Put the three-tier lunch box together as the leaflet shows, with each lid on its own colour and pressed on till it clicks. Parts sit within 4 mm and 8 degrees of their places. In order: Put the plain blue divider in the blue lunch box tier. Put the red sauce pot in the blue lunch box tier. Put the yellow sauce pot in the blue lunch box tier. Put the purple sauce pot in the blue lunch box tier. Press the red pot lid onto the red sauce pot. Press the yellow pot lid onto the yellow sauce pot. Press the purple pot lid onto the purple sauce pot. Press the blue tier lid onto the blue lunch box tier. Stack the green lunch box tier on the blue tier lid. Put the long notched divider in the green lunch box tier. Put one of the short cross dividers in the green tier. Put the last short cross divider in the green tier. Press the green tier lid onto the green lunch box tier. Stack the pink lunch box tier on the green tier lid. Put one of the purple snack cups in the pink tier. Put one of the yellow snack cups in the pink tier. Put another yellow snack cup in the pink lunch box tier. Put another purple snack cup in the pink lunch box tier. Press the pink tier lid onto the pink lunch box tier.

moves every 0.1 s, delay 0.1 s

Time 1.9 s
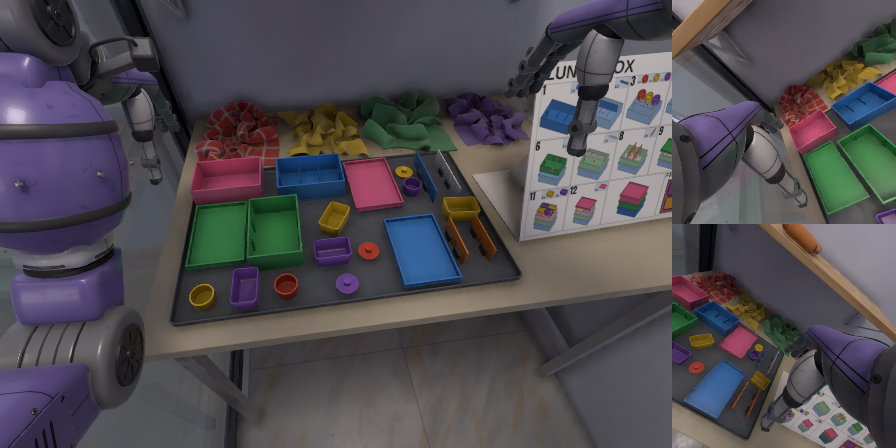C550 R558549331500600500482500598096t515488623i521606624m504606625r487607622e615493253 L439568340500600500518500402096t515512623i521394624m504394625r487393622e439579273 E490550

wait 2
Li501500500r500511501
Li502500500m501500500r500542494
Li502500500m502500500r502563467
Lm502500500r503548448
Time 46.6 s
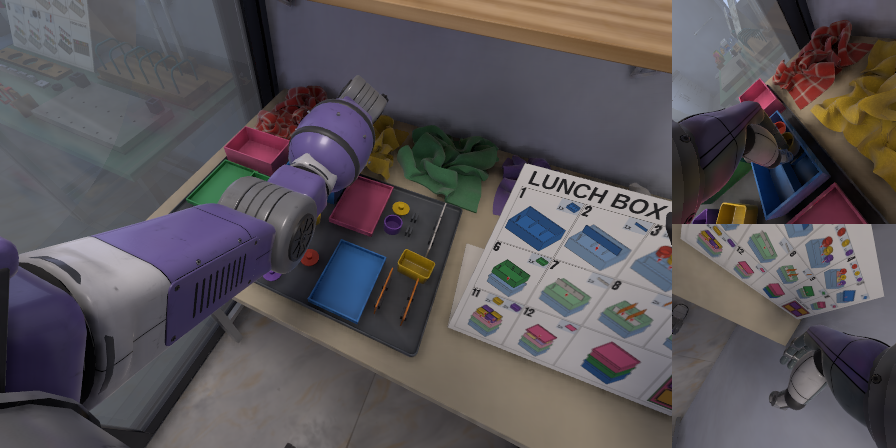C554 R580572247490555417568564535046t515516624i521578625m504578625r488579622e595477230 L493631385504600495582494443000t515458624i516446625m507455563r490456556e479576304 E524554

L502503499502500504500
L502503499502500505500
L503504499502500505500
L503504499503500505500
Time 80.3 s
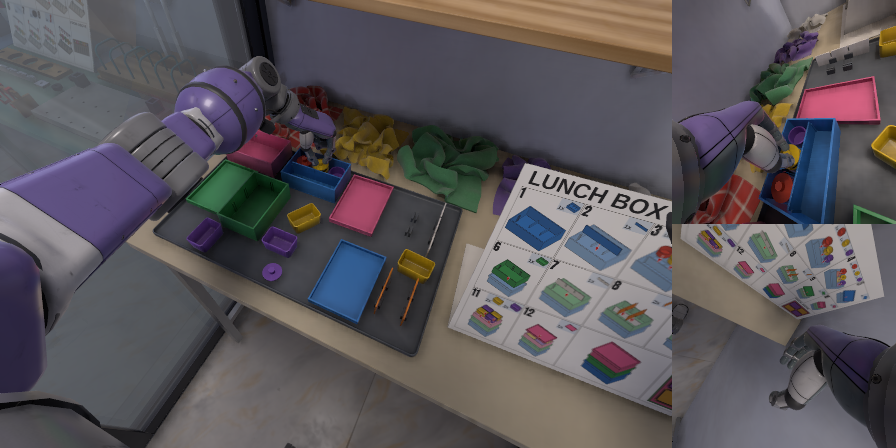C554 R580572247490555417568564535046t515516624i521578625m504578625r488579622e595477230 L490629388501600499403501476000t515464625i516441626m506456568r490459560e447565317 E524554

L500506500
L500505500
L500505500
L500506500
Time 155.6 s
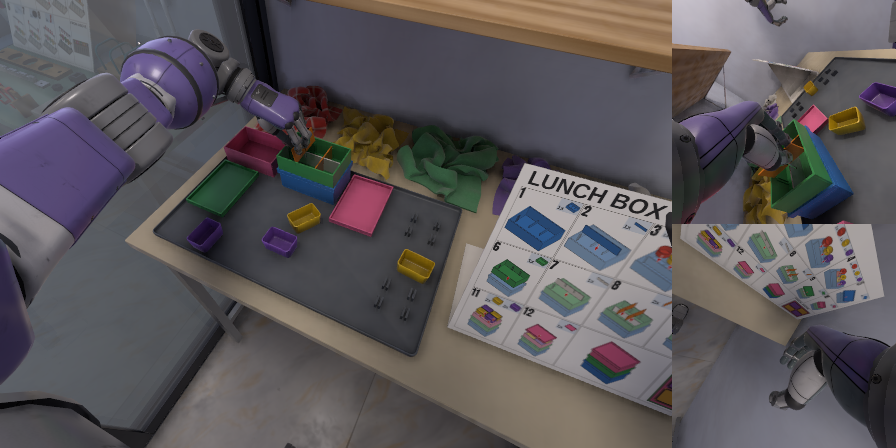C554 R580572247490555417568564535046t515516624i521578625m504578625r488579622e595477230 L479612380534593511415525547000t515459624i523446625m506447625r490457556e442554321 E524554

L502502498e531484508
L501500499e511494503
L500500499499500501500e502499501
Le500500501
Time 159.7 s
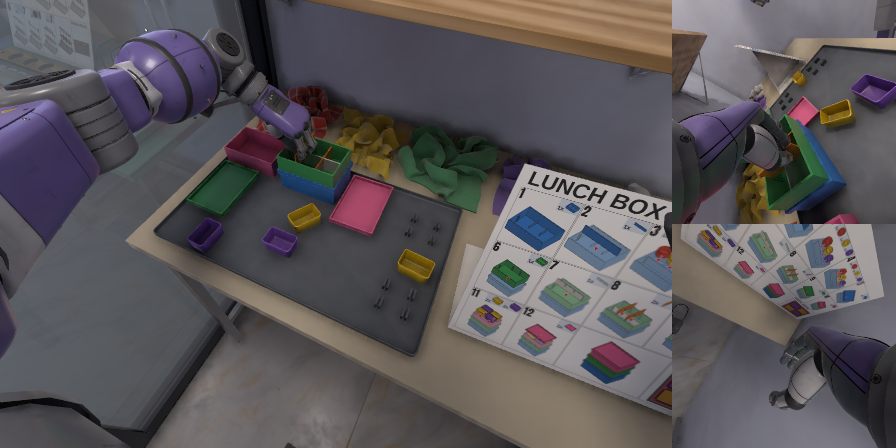C554 R580572247490555417568564535046t515516624i521578625m504578625r488579622e595477230 L480615380520596518413509548000t515459624i523447625m506447625r490457556e431553319 E524554

L500505500
L500505500
hold
hold
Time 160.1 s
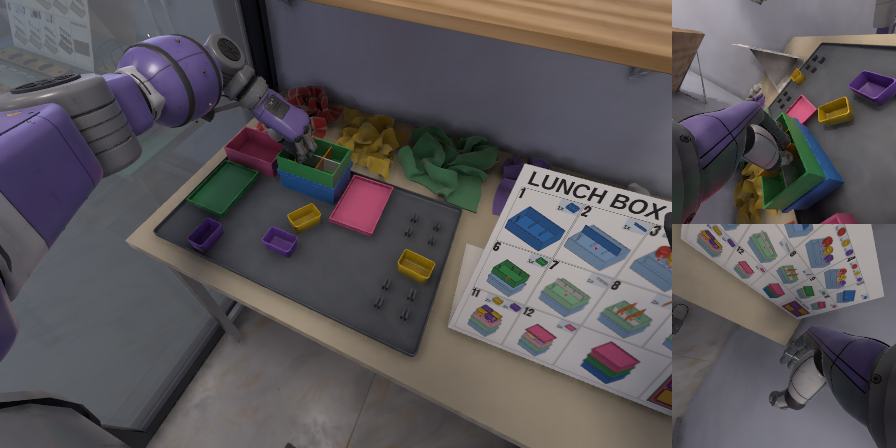C554 R580572247490555417568564535046t515516624i521578625m504578625r488579622e595477230 L480618380520596518413509548000t515459624i523447625m506447625r490457556e432554319 E524554

hold
L500503499500500501500
L500506499
L500508499
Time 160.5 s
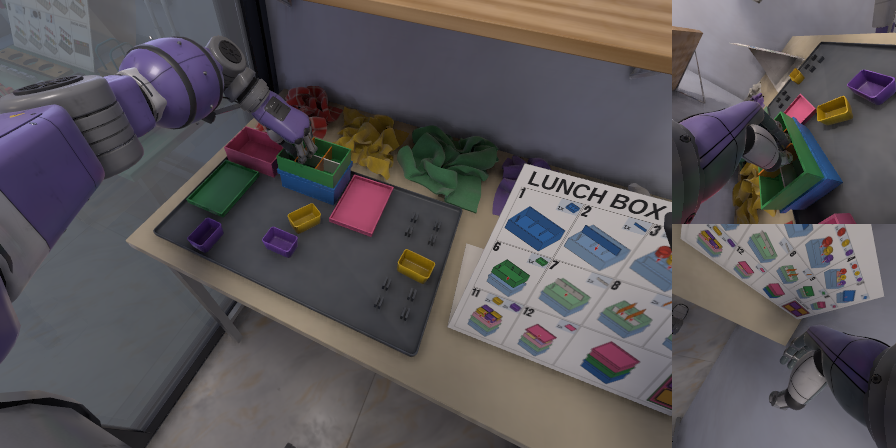C554 R580572247490555417568564535046t515516624i521578625m504578625r488579622e595477230 L480619380519596518413508549000t515459624i523447625m506447625r490457556e432554319 E524554

L500508500
hold
Lt501489497i499506498m499506498
Lt500496499i500502499m500502499
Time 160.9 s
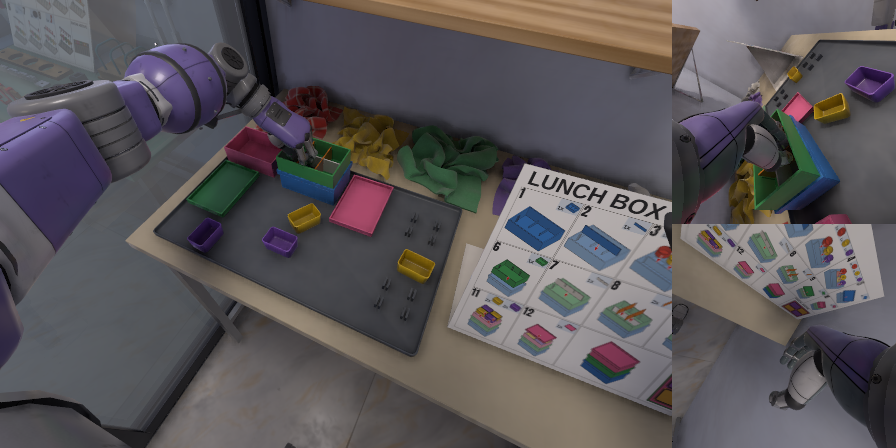C554 R580572247490555417568564535046t515516624i521578625m504578625r488579622e595477230 L480621379519596518413508548000t515460624i523446625m506447625r490457556e434555319 E524554

Lt500501500i500499500m500499500
hold
Lt500502500i500498500m500498500
Lt500502500i500497500m500498500
Lt500506500i500493500m500494500r500501501
Lt500507500i500490500m500493500r500502505
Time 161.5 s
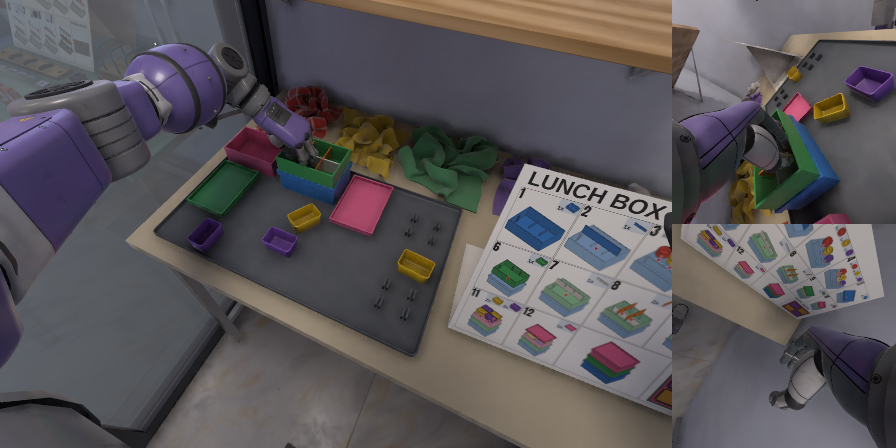C554 R580573247490555417568564535046t515516624i521578625m504578625r488579622e595477230 L480621380519596518413508548004t515463624i523444625m506444625r490457556e434555319 E524554

Li500490500m500494500r500503507
Lt500503500i501493500r500502506
Lt500502500r500501505
Lr500500503
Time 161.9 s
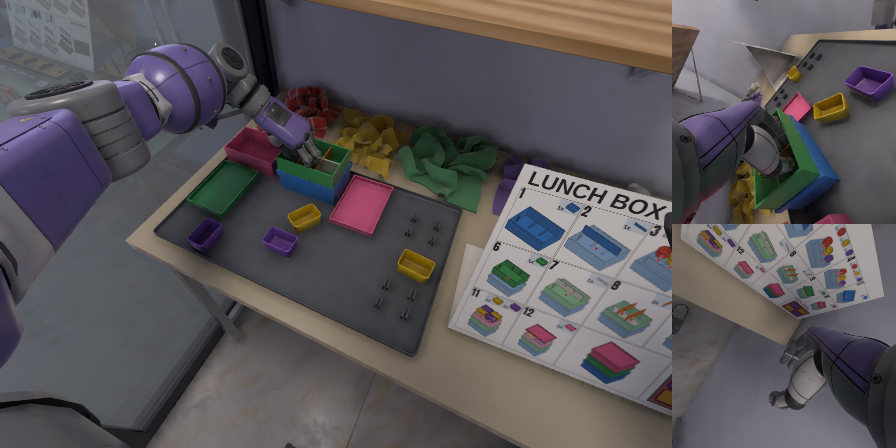C554 R580572247490555417568564535046t515516624i521578625m504578625r488579622e595477230 L480621379519596518413508548019t515469624i523433625m506437625r490460563e434555319 E524554

Li501500500
hold
Li500501500
L500499500i500502501
L500492500i500502501
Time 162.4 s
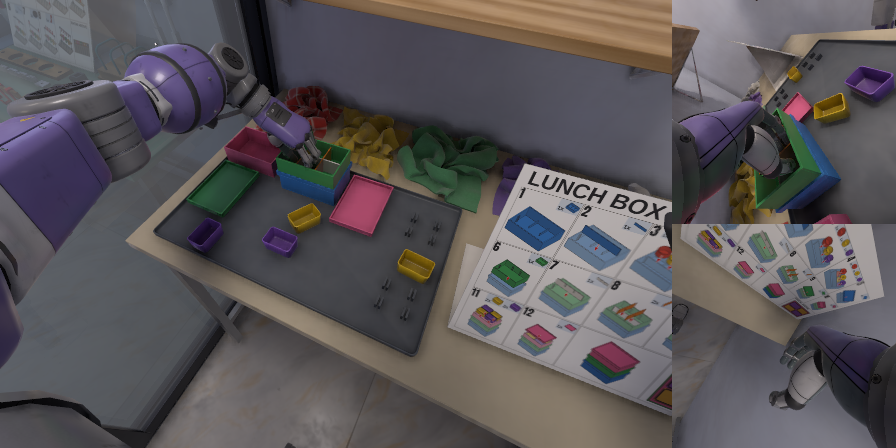C554 R580572247490555417568564535046t515516624i521578625m504578625r488579622e595477230 L480621379519596518413508548020t515470624i524434625m506437625r490460566e433555319 E524554

L500484500i500502500
L499480500i500502500
L500480500
L500488500
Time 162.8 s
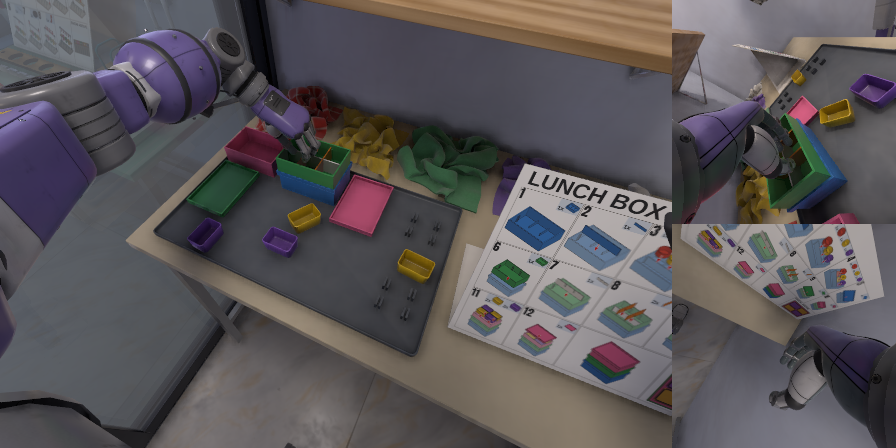C554 R580572247490555417568564535046t515516624i521578625m504578625r488579622e595477230 L480613380519596518413508548019t515470624i524436626m506437625r490460566e429552319 E524554

hold
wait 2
Lt500505501i499494501m500503498
Lt500517503i498480503m499514486
Lt500531501i497468500m499518469
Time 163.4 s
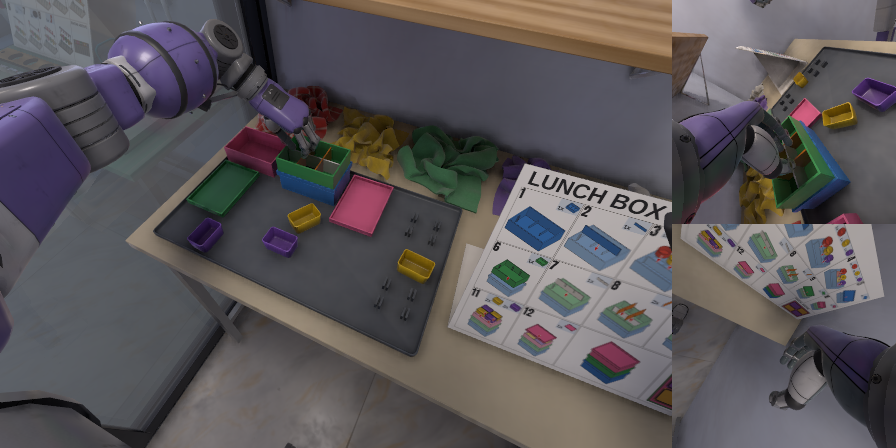C554 R580572247490555417568564535046t515516624i521578625m504578625r488579622e595477230 L480612379519596518413508548022t515473625i524432627m506439623r490460566e429552319 E524554

Lt500534498i494468497m500514459
Lt500525496i494479495m501505468
Lt501513497i495490497m501500484
Lm501500494
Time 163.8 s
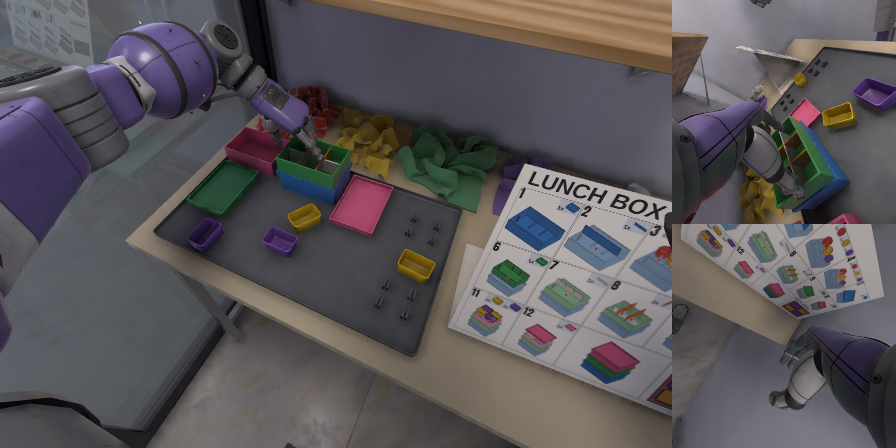C554 R580572247490555417568564535046t515516624i521578625m504578625r488579622e595477230 L480612380519596518413508548068t514510624i517396624m506457578r490460566e429552319 E524554

hold
Lm500500499
L500499500
L499493500500497500500
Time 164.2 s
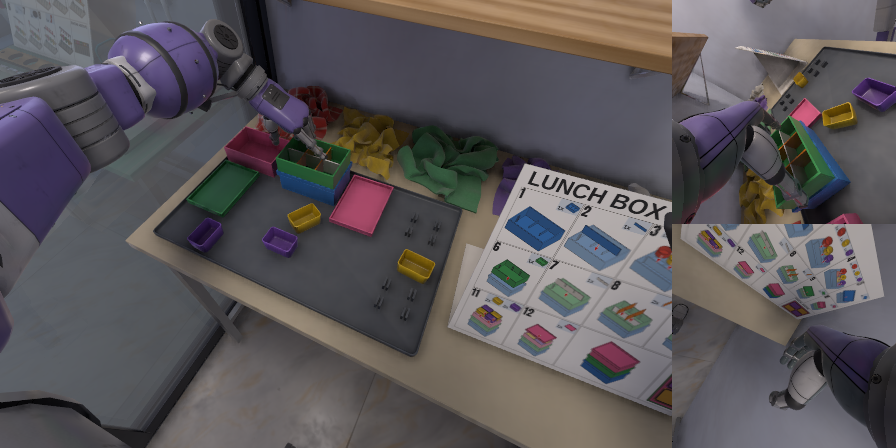C554 R580572247490555417568564535046t515516624i521578625m504578625r488579622e595477230 L480612379519596518413508549073t516513623i516394624m506456575r490460566e429552319 E524554

L497488500500493500500
L494491499499488501500e476493493
L493497498499484501500e474494491
L492500498499482500500e474494489
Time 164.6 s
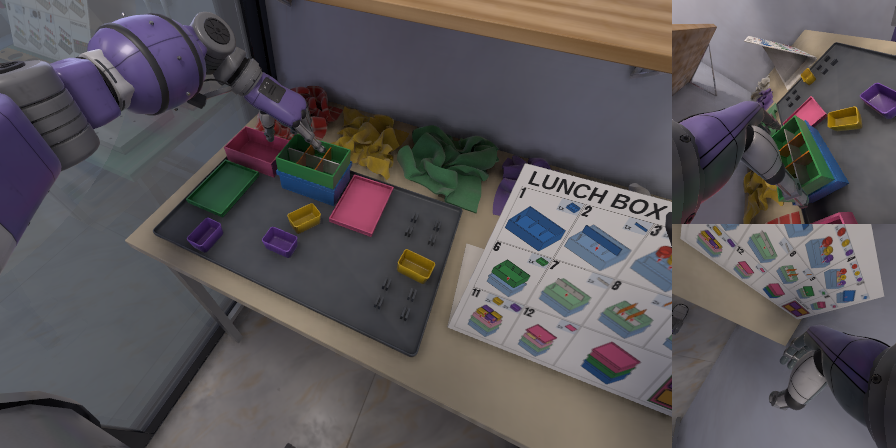C554 R580572247490555417568564535046t515516624i521578625m504578625r488579622e595477230 L478608379515597520406507533073t516513623i516394624m506456575r490460566e420549316 E524554

L492500499499482500500t500497501i500503501e478496489
L492502499498482500500e481497490
L492502499498482500500t500492502i500508502m500500498r500500499
L491502499499482501500t500497501i500502501m500500499r500500501
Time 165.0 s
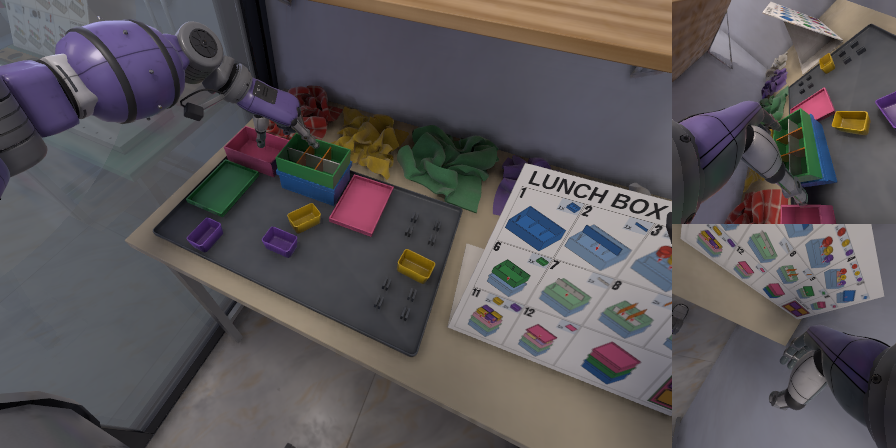C554 R580572247490555417568564535046t515516624i521578625m504578625r488579622e595477230 L474609379508597521400507505066t516509624i516399625m506456574r490460565e411547311 E524554

L492502499499482501500r500500501
L492503499499482500500m500500501
L492503500498482499500
L491503500498481500500
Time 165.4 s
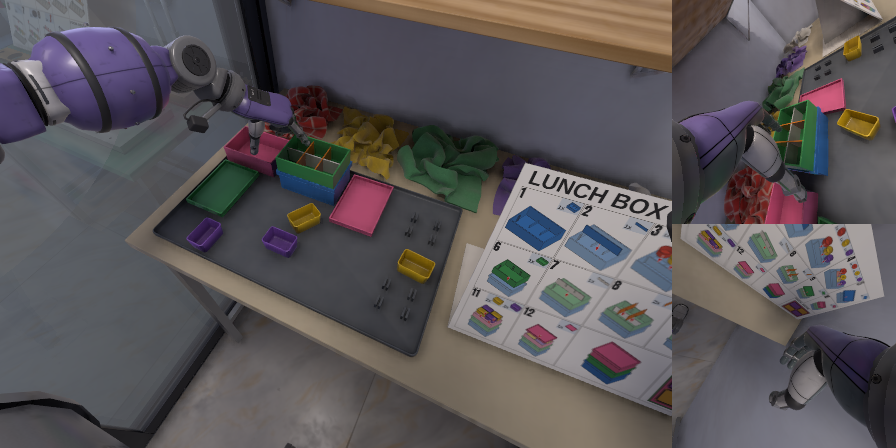C554 R580572247490555417568564535046t515516624i521578625m504578625r488579622e595477230 L470610378502598520403507477065t516508624i516398625m506456574r490460566e405544308 E524554

L492503499499482500500
L492503499499482500500
L492503500498481500500
L492503500498481499500
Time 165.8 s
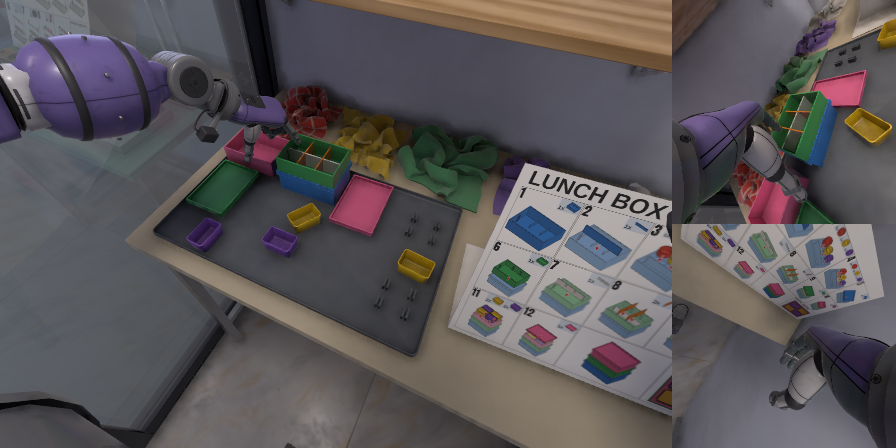C554 R580572247490555417568564535046t515516624i521578625m504578625r488579622e595477230 L466611378496598518413506451065t516508624i516398625m506456574r490460566e401542305 E524554

L491504499499481499500
L491504499499482499500
L492504499498482499500
L492503500498481499500
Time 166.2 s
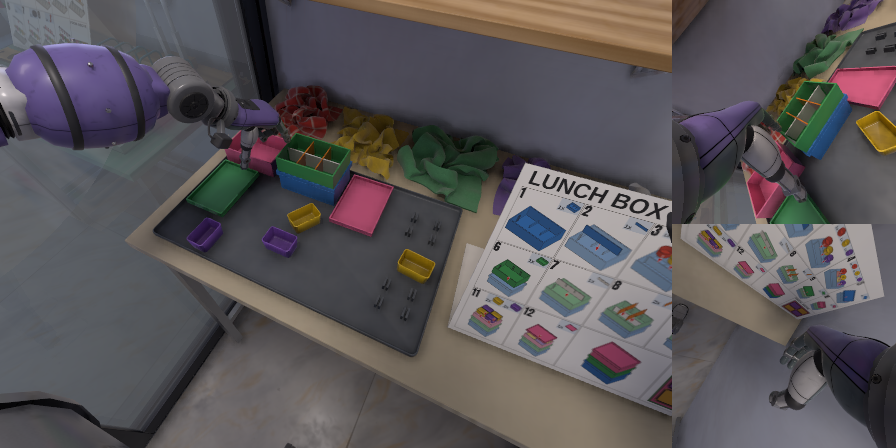C554 R580572247490555417568564535046t515516624i521578625m504578625r488579622e595477230 L462613378493599514430505429065t516508624i516398625m506456574r490460566e399542304 E524554

L492503501499481499500
L491504500499481499500
L491504499499482499500
L492504499499482499500e501500501
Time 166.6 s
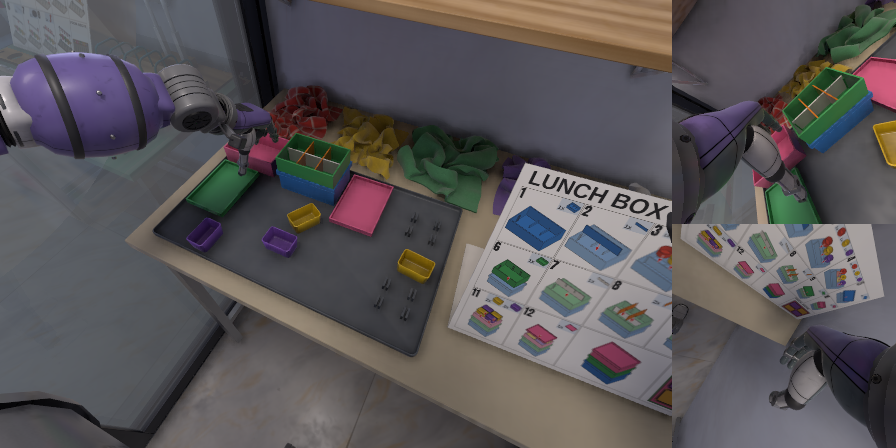C554 R580572247490555417568564535046t515516624i521578625m504578625r488579622e595477230 L458614378491599510453505412065t516508624i516398625m506456574r490460566e399543303 E524554

L491504500499481499500
L492503500499482499500
L492504499499482499500
L491504500499482499500
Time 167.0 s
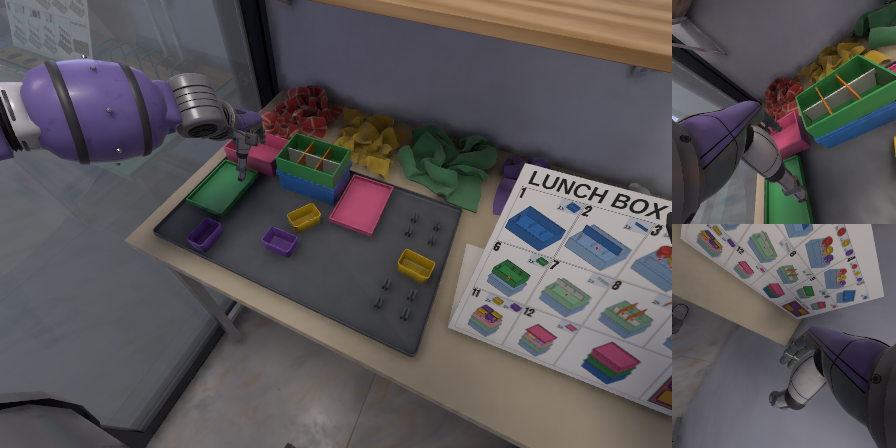C554 R580572247490555417568564535046t515516624i521578625m504578625r488579622e595477230 L455616377491599506480504402065t516508624i516398625m506456574r490460566e400544303 E524554

L491505499499482499500
L491504500499481499500
L491504500499481499500
L491505499500482499500
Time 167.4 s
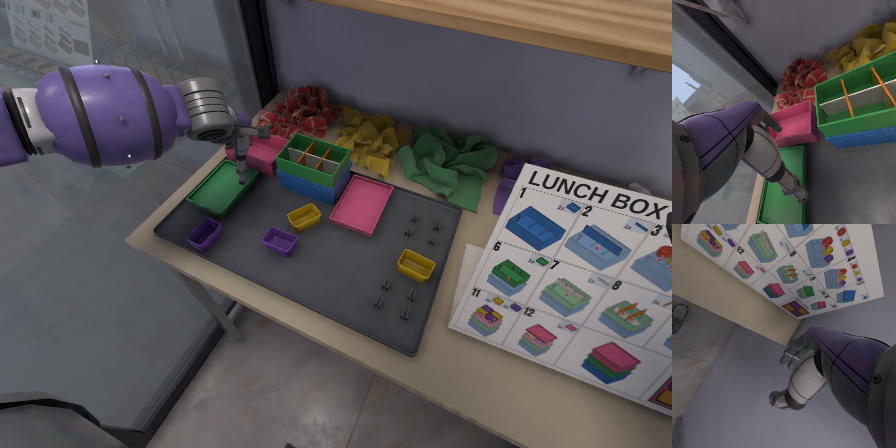C554 R580572247490555417568564535046t515516624i521578625m504578625r488579622e595477230 L450618377492600502508503400065t516508624i516398625m506456574r490460566e402546304 E524554

L492505499500482498500
L492504500500482498500
L491504500500482499500
L491505499500482499500
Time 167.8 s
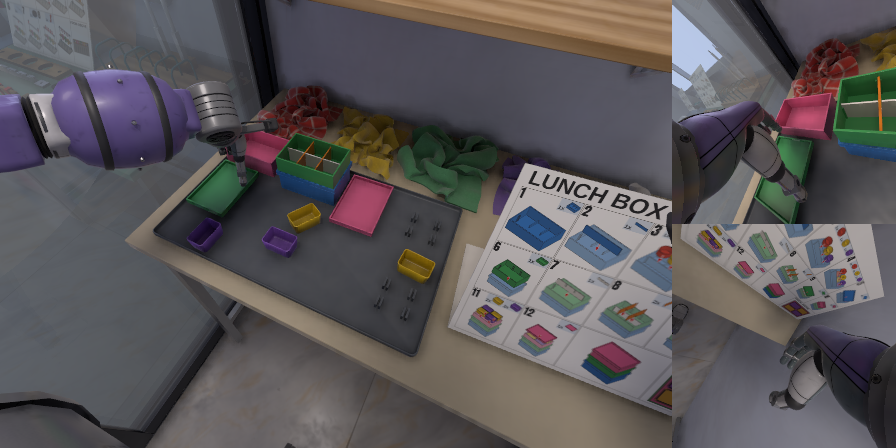C554 R580572247490555417568564535046t515516624i521578625m504578625r488579622e595477230 L447620377494600500536502407065t516508624i516398625m506456574r490460566e404549306 E524554

L491505499500482499500e507502505
L491505499500482499500
L492505500500482499500
L491506499500482499500
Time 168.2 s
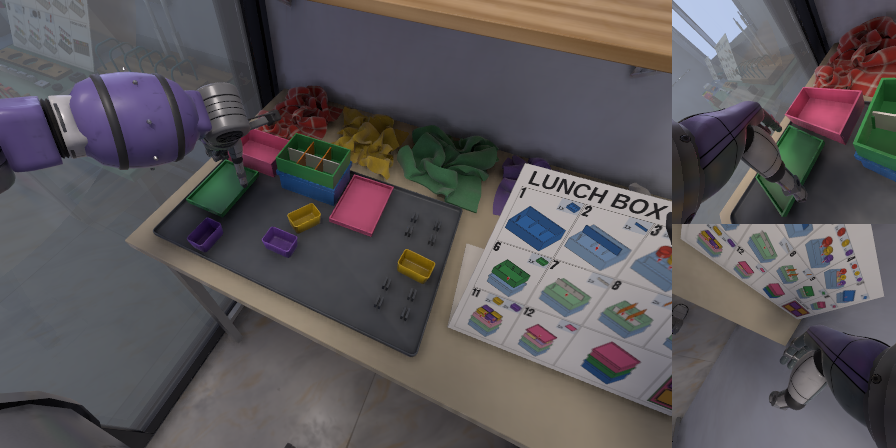C554 R580572247490555417568564535046t515516624i521578625m504578625r488579622e595477230 L443622377497600499561501420065t516508624i516398625m506456574r490460566e407550308 E524554

L491506499501482499500
L491507499501481499500
L491507499501482499500
L491508499501483499500
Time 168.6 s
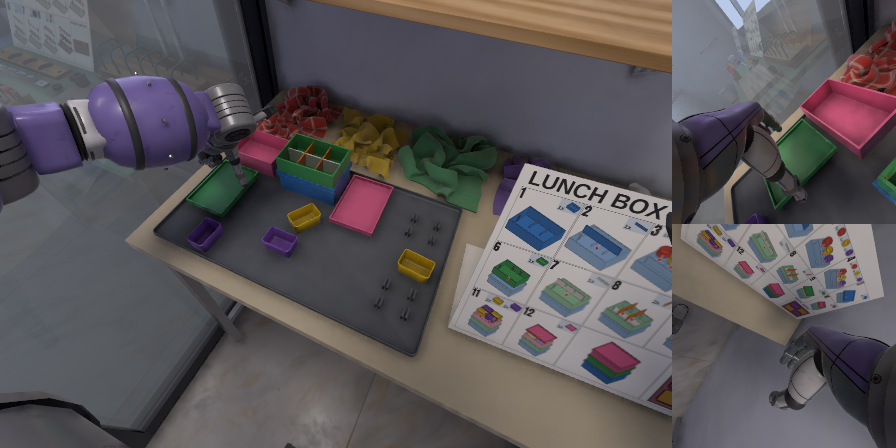C554 R580572247490555417568564535046t515516624i521578625m504578625r488579622e595477230 L439625376499600500580501440065t516508624i516398625m506456574r490460566e410553309 E524554

L492509500501484499500
L495512500500489499500
L498513500500494500500
L499508500
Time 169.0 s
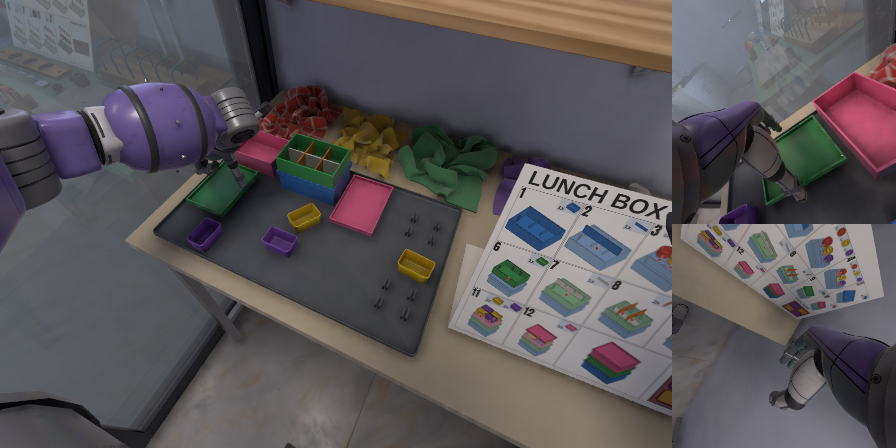C554 R580572247490555417568564535046t515516624i521578625m504578625r488579622e595477230 L437630376500600500589500455065t516508624i516398625m506456574r490460566e414557310 E524554

hold
hold
hold
L497503501t500505499i500496499
L493506502
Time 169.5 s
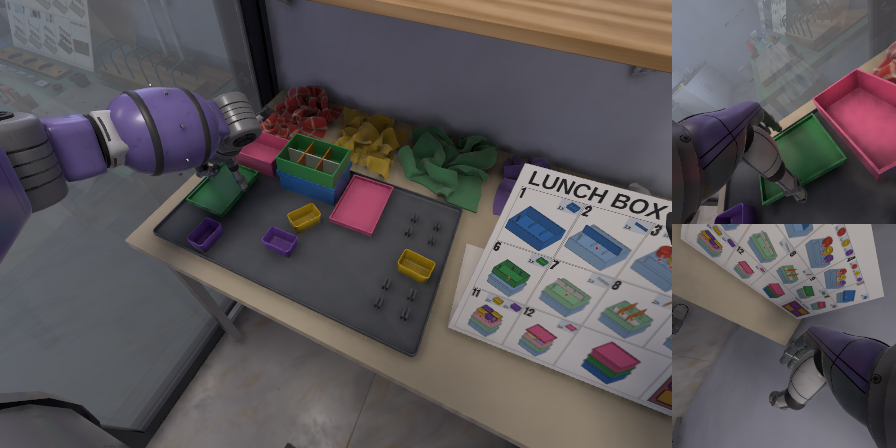C554 R580572247490555417568564535046t515516624i521578625m504578625r488579622e595477230 L436631376500600500589500455066t516508624i516398625m506456574r490460566e414557310 E524554

L494509502
L497509501e502500501
L501507500
L504504499
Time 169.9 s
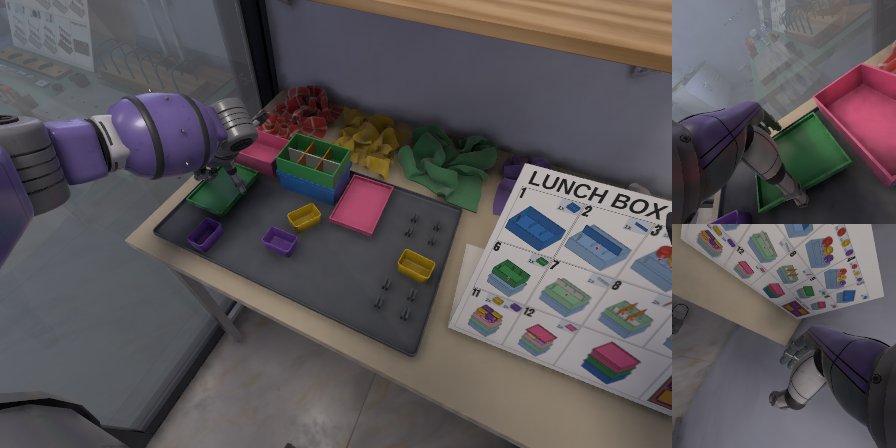C554 R580572247490555417568564535046t515516624i521578625m504578625r488579622e595477230 L434634377500600500590500455071t515512623i516396624m506456574r490460566e415557310 E524554

L504503498
L504502498
L503503498
L502505499
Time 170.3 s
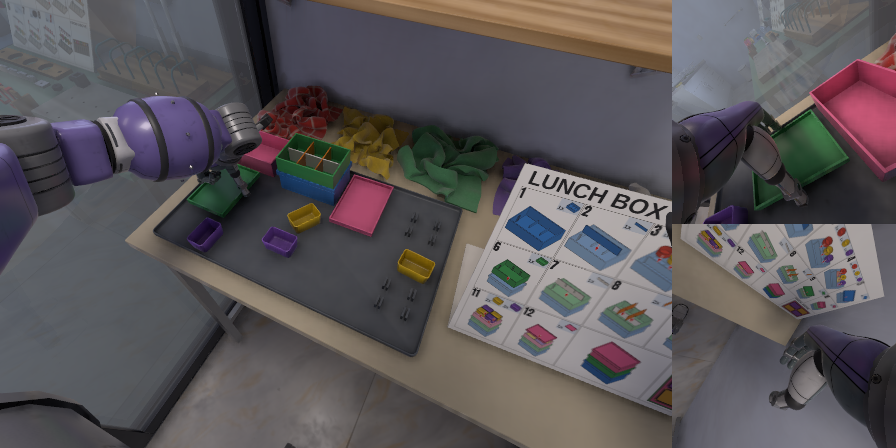C554 R580572247490555417568564535046t515516624i521578625m504578625r488579622e595477230 L436636376500600500589500455071t515512623i516396624m506456574r490460566e415558310 E524554

L500504500500500499500
Li500498499
L500500500
Lt499493501i499500500
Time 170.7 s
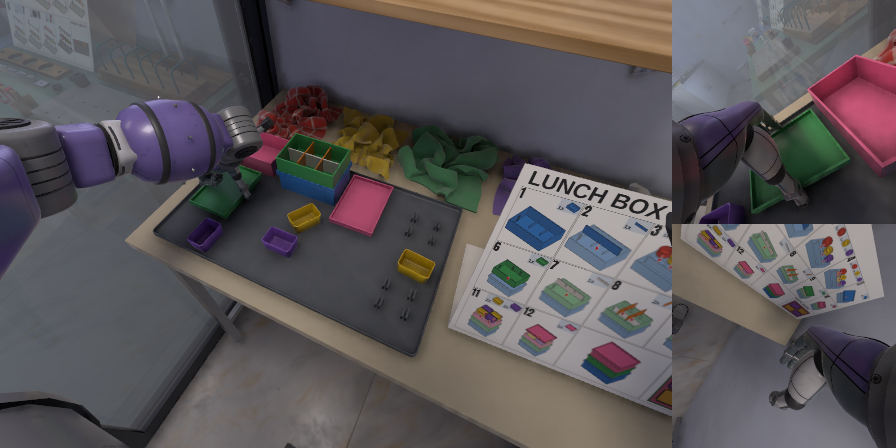C554 R580572247490555417568564535046t515516624i521578625m504578625r488579622e595477230 L436637376500600500589500455071t516513623i516396624m506456574r490460566e415559310 E524554

Lt499490501
Lt500492502i500506501
Lt501485503i501520504m500500497r500500497
Lt501474504i501531505
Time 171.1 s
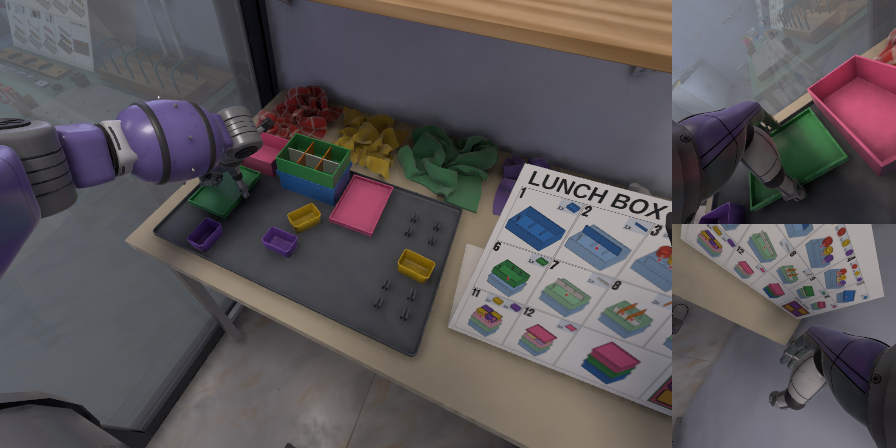C554 R580572247490555417568564535046t515516624i521578625m504578625r488579622e595477230 L436637376500600500589500455066t515508624i515397624m506456574r490460566e416559310 E524554

Lt501468503i501532504m500500497r500500497
Lt501466502i501533503m500500497r500500497
Lm500500497r500500497
Lt501466501m500500497r500500497
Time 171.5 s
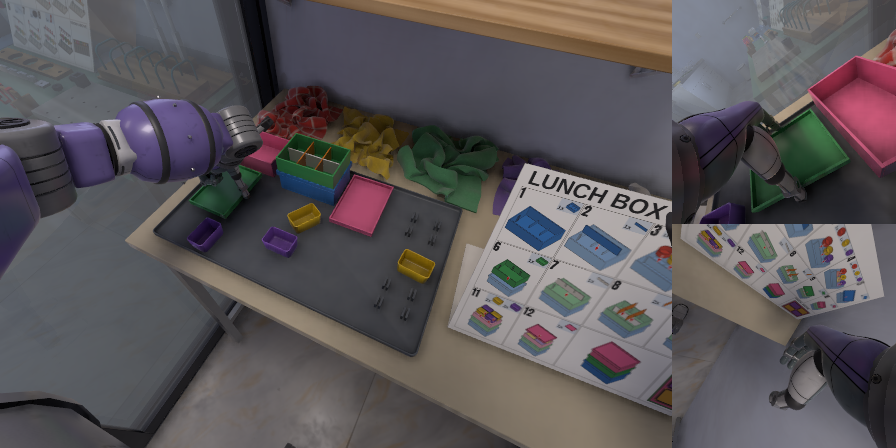C554 R580572247490555417568564535046t515516624i521578625m504578625r488579622e595477230 L436637376501600500589500455065t515508624i515399625m506456570r490460562e415559310 E524554

Lm500500497r500499497
hold
L500499500m500500497r500499497
L500491500
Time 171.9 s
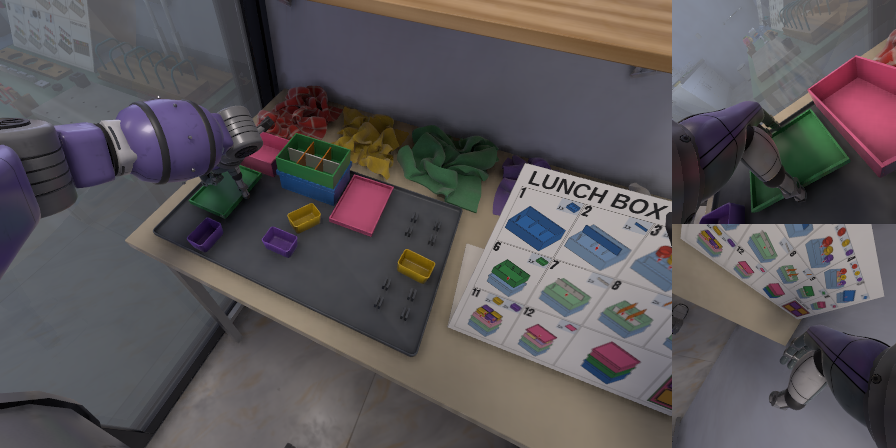C554 R580572247490555417568564535046t515516624i521578625m504578625r488579622e595477230 L436637376500600500589500455065t515508624i515399625m506456566r490459558e415559310 E524554

L500481500
L500472500m500499498r500499499
L500469500
L501468501500502500500
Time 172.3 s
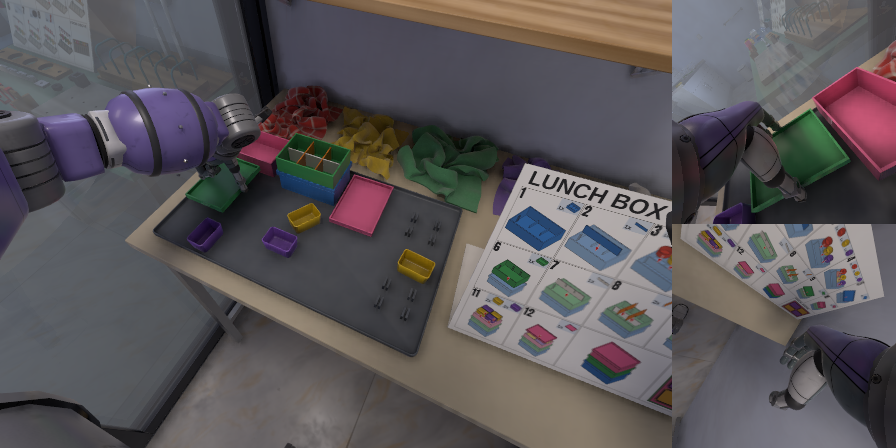C554 R580572247490555417568564535046t515516624i521578625m504578625r488579622e595477230 L436628376501600501589500455066t515508624i515399625m506456563r490458556e412554309 E524554

L504469501500504500500
L511474501499509500500
L517481502499514500500
L520487502500517500500e497491501
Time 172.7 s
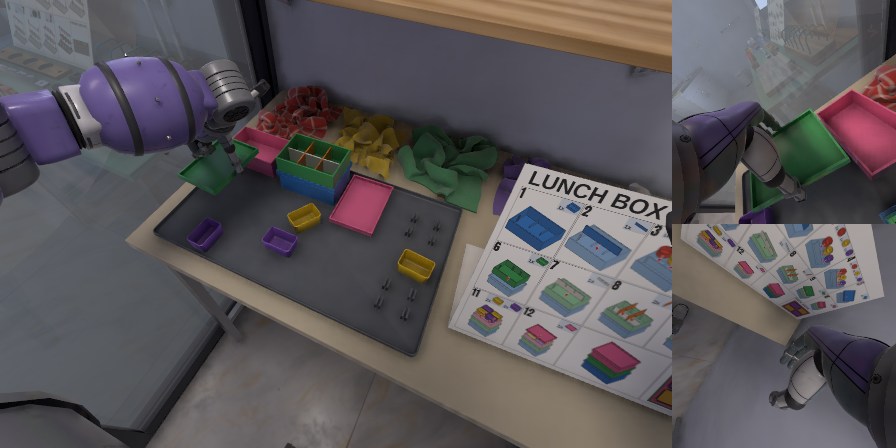C554 R580572247490555417568564535046t515516624i521578625m504578625r488579622e595477230 L440615376501600500584500446066t515508624i515399625m506455563r490457556e409550309 E524554

L521488502500518500500
L521489502500519500500
L520491502500518500500
L521492502500518500500
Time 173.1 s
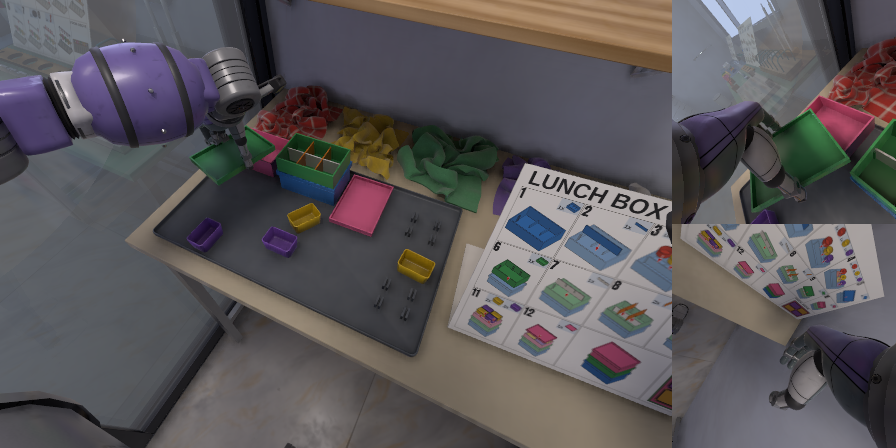C554 R580572247490555417568564535046t515516624i521578625m504578625r488579622e595477230 L449610377500600500566500425066t515508624i515399625m506455563r490457556e409548310 E524554

L521492502500518499500
L521492503500518499500
L520492502500518500500
L521493502500518500500
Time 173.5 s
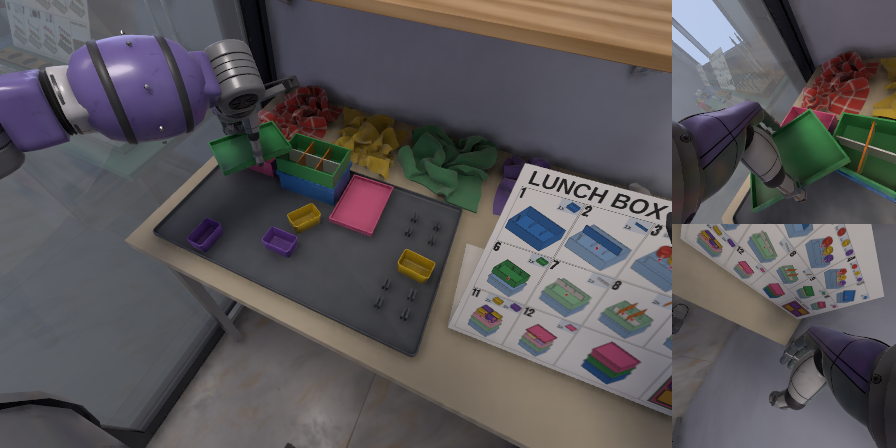C554 R580572247490555417568564535046t515516624i521578625m504578625r488579622e595477230 L458607378500600500543500410066t515508624i515399625m506455563r490457556e409547310 E524554

L520493502500518499500
L520494502500518499500
L520494502500517500500
L521494502500518500500e504495504
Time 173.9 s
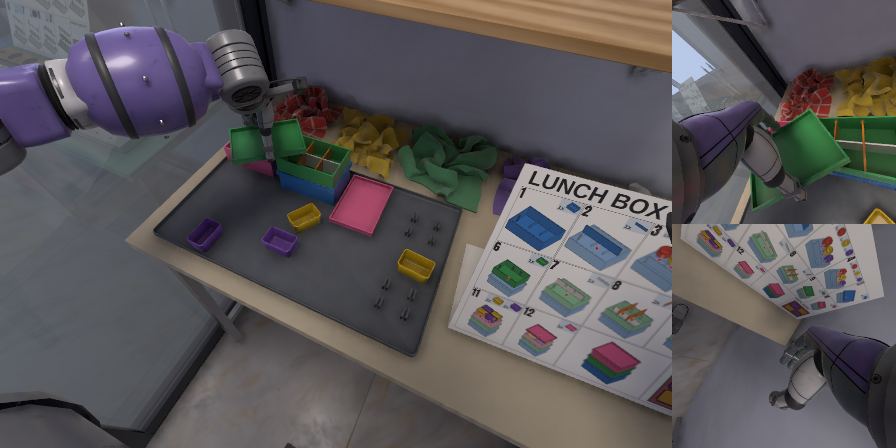C554 R580572247490555417568564535046t515516624i521578625m504578625r488579622e595477230 L467604379500600499517499401066t515508624i515399625m506455563r490457556e410546311 E524554

L521494502500518499500
L521494502500518499500
L520495502500518500500
L521495503500518500500
